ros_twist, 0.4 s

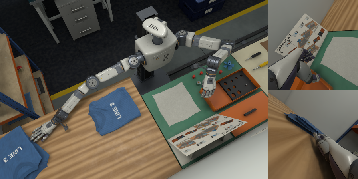R 200 -1049 760, 8 -50 -86, 15 -85 51, 32, tips 56 104 74, 27 144 97, 4 157 97, -18 145 98, -40 122 85. L 532 65 987, 1 0 -100, -81 59 -1, 60, tips 15 -9 124, 21 -84 126, 4 -84 125, -12 -84 122, -27 -87 110. Base. Camera 808 -565 2201, -39 17 -91, 48 87 -4

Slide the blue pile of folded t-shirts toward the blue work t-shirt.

right_twist: {linear: {x: 0.004, y: -0.019, z: 0.001}, angular: {x: -0.01, y: 0.00, z: -0.01}}
right_gripper: {position: 0.030}
right_thumb: {thumb_x: 0.000, thumb_y: 0.000, thumb_z: 0.000}
right_index: {index_x: 0.000, index_y: 0.000, index_z: 0.000}
right_middle: {middle_x: 0.002, middle_y: -0.006, middle_z: 0.008}
right_ring: {ring_x: 0.000, ring_y: 0.000, ring_z: 0.000}
right_little: {little_x: 0.000, little_y: 0.000, little_z: 0.000}
left_twist: {linear: {x: 0.000, y: 0.000, z: 0.000}, angular: {x: 0.00, y: 0.00, z: 0.00}}
left_gripper: {position: 0.060}
left_thumb: {thumb_x: 0.000, thumb_y: 0.000, thumb_z: 0.000}
left_index: {index_x: 0.000, index_y: 0.000, index_z: 0.000}
left_middle: {middle_x: 0.000, middle_y: 0.000, middle_z: 0.000}
left_ring: {ring_x: 0.000, ring_y: 0.000, ring_z: 0.000}
left_little: {little_x: 0.000, little_y: 0.000, little_z: 0.000}
cmd_vel: {linear: {x: 0.000, y: 0.000}, angular: {z: 0.000}}
